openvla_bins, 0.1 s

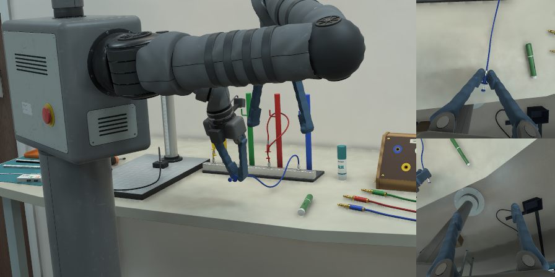R 150 -30 1455, 6 97 22, 74 11 -66, 124. L 78 90 1750, 27 86 44, 74 10 -66, 7. Camera 559, -6 -97 -22

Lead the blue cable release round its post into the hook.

128 128 128 128 128 128 255 138 113 127 131 124 125 11
